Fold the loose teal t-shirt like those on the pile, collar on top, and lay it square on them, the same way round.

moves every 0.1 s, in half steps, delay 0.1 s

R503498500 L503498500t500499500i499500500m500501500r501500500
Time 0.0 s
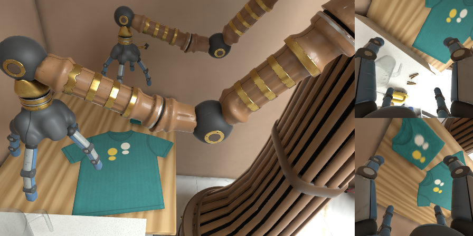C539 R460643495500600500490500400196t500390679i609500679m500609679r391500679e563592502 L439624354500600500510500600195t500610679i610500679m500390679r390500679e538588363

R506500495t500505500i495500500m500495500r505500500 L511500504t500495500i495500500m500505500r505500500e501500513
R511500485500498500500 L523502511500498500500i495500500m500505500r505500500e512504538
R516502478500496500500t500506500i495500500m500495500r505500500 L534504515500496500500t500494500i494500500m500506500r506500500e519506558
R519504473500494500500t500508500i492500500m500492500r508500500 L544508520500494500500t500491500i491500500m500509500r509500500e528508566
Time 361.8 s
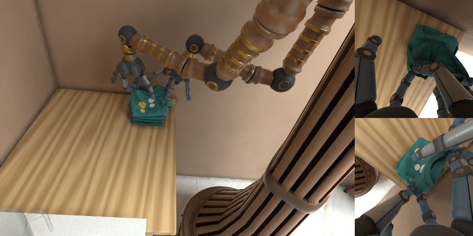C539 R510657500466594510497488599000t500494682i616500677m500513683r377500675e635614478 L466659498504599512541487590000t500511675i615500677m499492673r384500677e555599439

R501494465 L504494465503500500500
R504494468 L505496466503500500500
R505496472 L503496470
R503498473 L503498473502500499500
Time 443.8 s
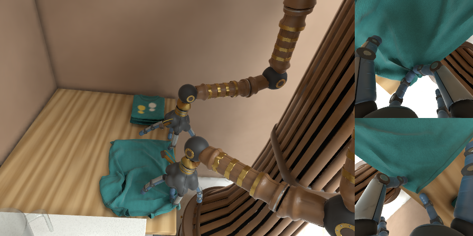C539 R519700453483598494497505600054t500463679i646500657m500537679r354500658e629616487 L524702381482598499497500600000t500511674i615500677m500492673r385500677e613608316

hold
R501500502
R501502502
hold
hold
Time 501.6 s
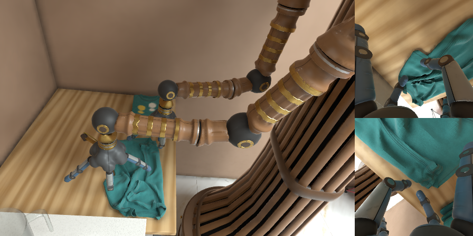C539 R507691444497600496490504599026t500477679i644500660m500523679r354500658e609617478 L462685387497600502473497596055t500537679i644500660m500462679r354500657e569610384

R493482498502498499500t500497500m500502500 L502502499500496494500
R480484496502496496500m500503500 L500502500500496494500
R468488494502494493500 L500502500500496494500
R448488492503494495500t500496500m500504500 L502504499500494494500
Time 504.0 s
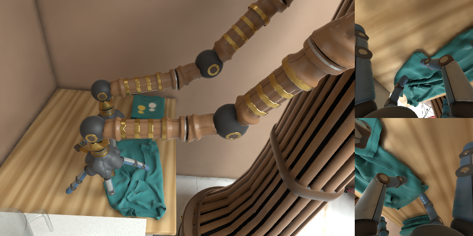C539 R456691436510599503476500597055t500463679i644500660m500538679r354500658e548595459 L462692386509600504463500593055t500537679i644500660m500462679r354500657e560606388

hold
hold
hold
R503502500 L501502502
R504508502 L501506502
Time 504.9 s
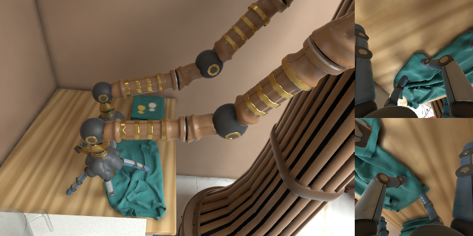C539 R457695436510599502476500597055t500463679i644500660m500538679r354500658e547595459 L462695386509600504463500593055t500537679i644500660m500462679r354500657e559606388

R504516502 L500512500
R504514502 L503512500
R503510500 L502510499
R504508502498500501500 L500508500498502501500
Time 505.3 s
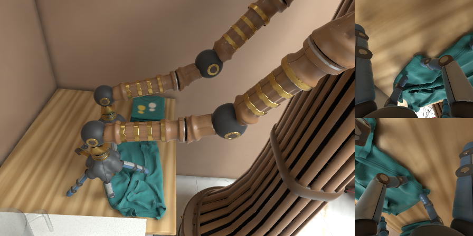C539 R457698437509600502476500597055t500463679i644500660m500538679r354500658e547595459 L462698386509600503464500593055t500537679i644500660m500462679r354500657e558606388

R504504502
hold
hold
hold
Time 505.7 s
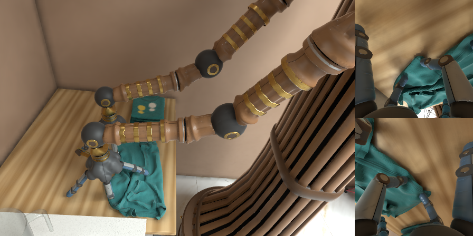C539 R457699437509600502476500597055t500463679i644500660m500537678r354500658e548595459 L462699386508600503465500594055t500537679i644500660m500462679r354500657e558605388

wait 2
R503500500 L503502500
L503504500
R503500500 L503504500
R503500500 L503504500
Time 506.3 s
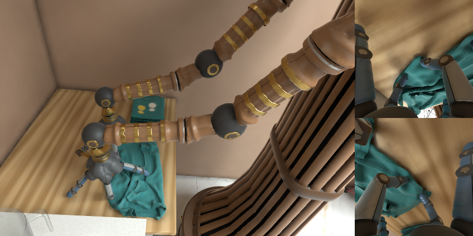C539 R457700437509600502476500597055t500463679i644500660m500537678r354500658e547595459 L462700386508600503465500594055t500537679i644500660m500462679r354500657e558605388

R504502502 L503504500
L504504502
L504506502t500501501
R501500502t500502500i502500498m500498501 Lt500499501i502500498m500502501
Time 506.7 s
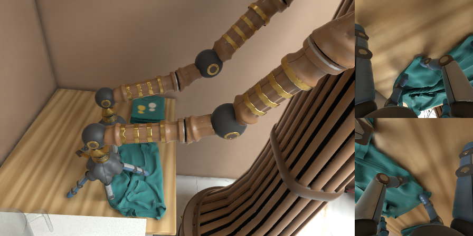C539 R457700437508600502476500597055t500463679i644500660m500537678r354500658e547595459 L462701386508600503465500594055t500537678i644500660m500462678r354500657e558605388

R501502502t500504499m500496499 Lt500499499m500503499r500500501
Rt500509496i499500501m500489495r503500503 Lt500493497i499500500m500511496r504500503
Rt500513494i495500504m500482492r508500507 Lt500488495i496500503m500517493r508500506
R503500500t500509496i492500506m500488495r509500508 Lt500489496i493500505m500516494r508500506
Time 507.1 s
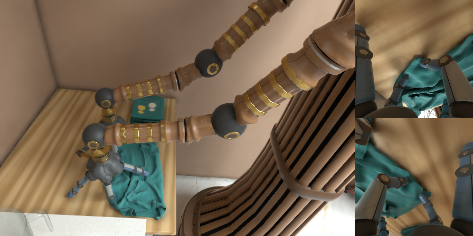C539 R457701437509600502476500597041t500469677i642500661m500530676r356500659e547594459 L462701386508600503465500594043t500532676i640500663m500469676r357500659e558605388

R503500500t500503499i491500507m500495499r509500507 Li494500504r508500506
Rt500499502i492500506m500503503r509500506 Lt500498500i496500503m500503499r508500506
R503500500t500497503i492500505m500505504r507500505 L504502502t500501502i497500502m500497502r508500505
Ri497500502m500505503r506500504 Lt500503503m500494504r508500505
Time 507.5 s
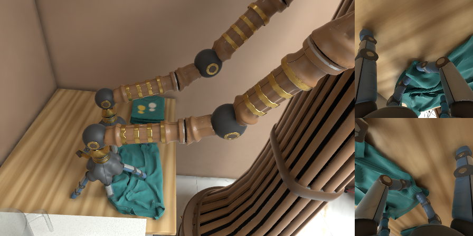C539 R457701437508600502476500597029t500474675i633500668m500523674r368500668e547594459 L462702386507600503465500594023t500523674i631500670m500481672r366500667e558606387

R504502502m500504502 Lt500504503i499500501m500493505r508500505
Rt500499501r499500499 Li502500499m500494503r504500503
Rt500498502i502500498m500504502r496500497 L504504499t500503502i504500497m500496502
Ri502500499 Lt500503502i503500498m500496502r498500499
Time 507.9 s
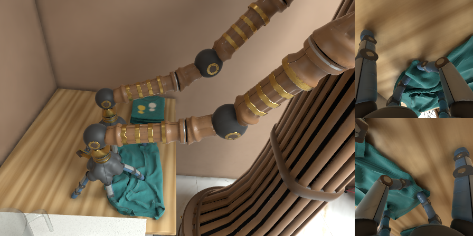C539 R457701437508600501476501597033t500474677i631500669m500526676r370500670e547594459 L462702386507600502465500594031t500525676i632500669m500475675r374500672e558606387

R504504502t500497501i503500498m500504502r494500496 Lt500504502m500496502r493500496
Rt500497501i513500489m500503502r486500489 L503502500t500504503i513500489m500496503r480500486
Rt500501500i510500491m500499500r489500491 Lt500501501i511500491m500500501r484500488
R504502502t500506498i506500495m500492497r499500499 L504504502t500496498i505500496m501507497r496500497
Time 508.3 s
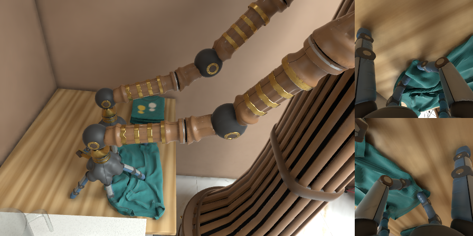C539 R457701437508600501476501597034t500473677i637500665m500527676r360500662e546594459 L462701386508600503465500594032t500526677i639500664m499474676r361500663e558605388

Rt500510496i499500500m500486494r508500506 Lt500491496i497500503m501513494r507500506
Rt500509496i496500503m500487494 L503502500i491500507r508500506
R503500500t500506497i495500504r508500506 Li491500507m500508497r508500506
R506500500t500504499i496500503m500496498r508500505 L503500500t500497500i492500506m500504499r508500506
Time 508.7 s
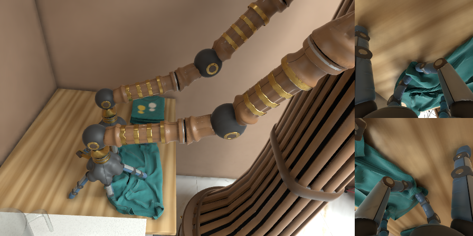C539 R457702437508600501476501597012t500483673i634500667m500514671r364500666e547594459 L462702386508600503465500594012t500518673i637500665m500486671r365500666e558605388

Rt500502500m500498500r508500505 L506502500t500498500i493500505m500503499r508500505
R504502502i496500503m500500501r508500505 Lm500502500r507500505
Rt500499502m500502503r508500505 L504504502t500501501m500498502r503500502
Rt500497503m500505504r509500505 Lt500503503m500495504r503500502
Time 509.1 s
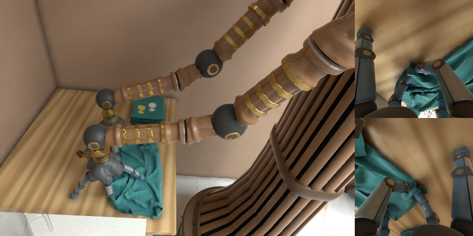C539 R457702437507600501476500597008t500485673i633500668m500512671r374500672e547595459 L462702386507600502465500594007t500516673i634500668m500489671r373500672e558606387

Rm500505504r506500503 Lt500504504m500493505r498500499
R503504500t500497503i498500501m500505503r502500501 Lt500505504i497500502m500494504r494500496
Rt500496503i501500499m500505503r496500498 Li499500500m500495504r490500493
R504504502i502500499r493500496 Li502500499m500495503r495500496
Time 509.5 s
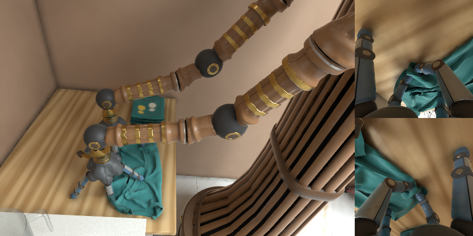C539 R457702437507600501476501597012t500485675i633500668m499516674r380500675e547594459 L462702386507600502465500594011t500516675i633500668m500485674r373500672e558606387

R504502502t500494503i503500497m501505503r490500494 Lt500506503i503500497m500494503r495500496
Rt500495504i512500490m500505504r477500484 Lt500505504i512500490m500494504r482500486
Rt500497502i511500491m500503502r481500486 L503504500t500503502i510500492m500498501r482500486
Rt500503499i508500494m500495498r493500495 Lt500498500i501500499m500505498r489500491
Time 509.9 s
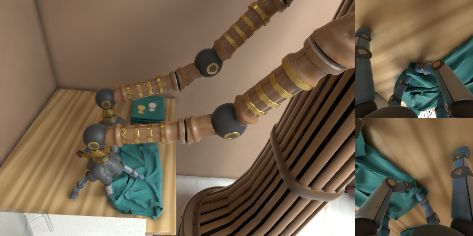C539 R457701437508600501476501597014t500483676i638500665m500517676r362500664e546594459 L462702386508600503465500594012t500516675i640500662m500484675r365500667e558605388

Rt500508496i498500502m500488494r506500505 Lt500494497i492500506m500512494r502500502
R504502502i491500507m500488494r508500506 L504504499i492500506r508500506
Rr508500506 Lt500496498i492500506r508500506
Rt500504498i492500506r508500506 Li492500505r508500506
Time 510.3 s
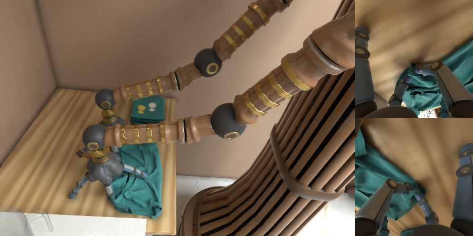C539 R457702437509600501476501597002t500489674i637500665m499510673r364500666e547594459 L462702386508600503465500594002t500512673i637500665m500491672r363500665e558605387

R504500499i492500506m501493496r508500505 Li492500505r508500505
R504502499i492500505r508500505 L504504502i492500505r508500505
R504502502i494500504r504500503 Li492500505r507500504
Rr506500503 Lt500497499r508500504
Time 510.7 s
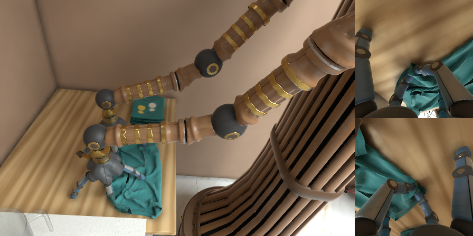C539 R457702436508600501476500597002t500489674i633501668m499510673r373500672e547594459 L462702386507600502465500594001t500512673i633499667m500491672r373500672e558606387

Ri493499505r503500502 Li492501505
Rr498500499 Lm500506497r506500503
Ri495500504 L504504499t500497499i492500505r506500503
Ri496500502 Li492500505
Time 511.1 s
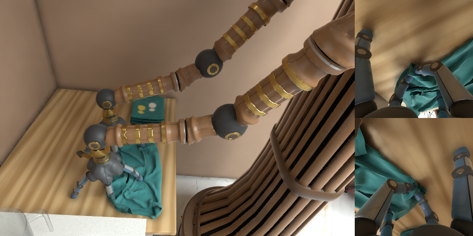C539 R457702437507600501476500597002t500489674i632500669m499510673r377500675e547595459 L462702386507600502465500594001t500512674i632500668m500490672r380500675e558606387

R504500502 Lt500496498i492500505m500507496
Li492500505
Rt500505498
Li492500505
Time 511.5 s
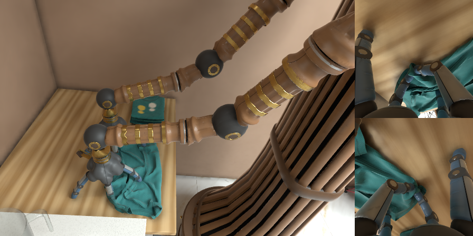C539 R457701437507600501476500597002t500489674i629500671m499511673r373500672e548595460 L462702386506600502465500594001t500511674i630500669m500490673r384500677e559606387

hold
R506500500
Rm501492496
R504502502
R504502502t500505497
Rm501491495 Li492500505
Rt500506497
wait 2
R504496502 L506498500
R504490502 L506492500502498496500
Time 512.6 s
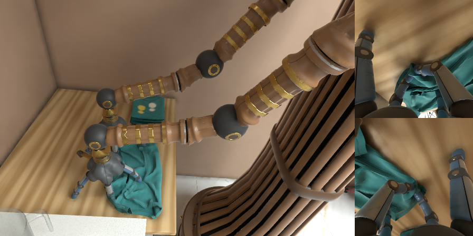C539 R457701437507600501476500597002t500489675i628500672m499510674r373500672e548595460 L462702386506600502465500594001t500511674i630500670m500490673r384500677e559606387

R506486500502500499500 L503486500i492500505
R503484500 L502482499i493500504
R503482500500502500500 L502480499
R502480499 L503478500500498500500
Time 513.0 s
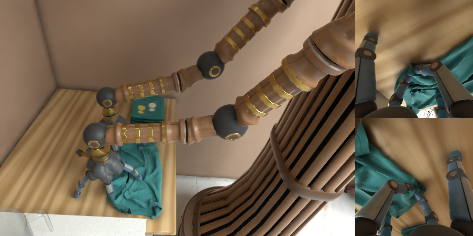C539 R457699437507600502476500597002t500489675i623500675m499510674r373500672e550597460 L462699386508600503464500593001t500512674i622500675m500491673r384500677e559606387

R503484500501500502500 L500478500i498500501
R500484500500500503500 L502480499500498500500
R502486499 L500482497498496501500
R500486497500502503500 L499484496498494501500i499500500
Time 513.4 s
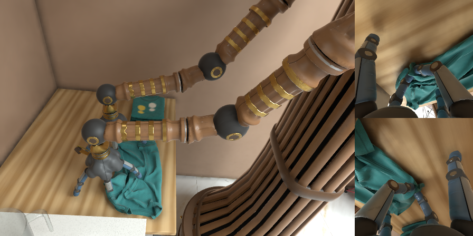C539 R457695436506600501477500597002t500489675i623500675m499510674r373500672e552598460 L462695385507600503463500593001t500512674i620500676m500491673r384500677e560606387

R500488497 L498484491500494503500
R497490497500502503500 L495482486498492504500i499500500
R495492494 L495484483497492503500i497500501
R493492492500502503500 L491486481497492503500
